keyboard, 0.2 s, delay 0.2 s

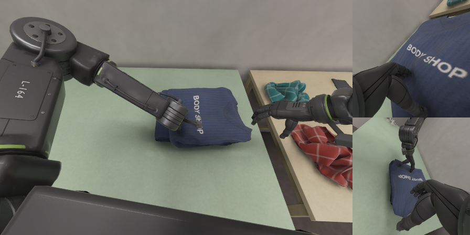R 276 359 217, 0 100 0, -80 0 61, 70, tips 12 -2 105, 18 80 105, 3 81 105, -11 81 102, -23 80 90. L 14 476 320, 0 100 0, -14 0 -99, 81, tips 14 8 103, 18 -89 104, 4 -89 105, -10 -90 102, -24 -88 86. Base. Head 9 54. Camera 1352, 0 81 58, 100 0 0

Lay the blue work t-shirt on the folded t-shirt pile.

R> x1 L> r15 s1 thumb -4 2 1 middle 0 -1 0
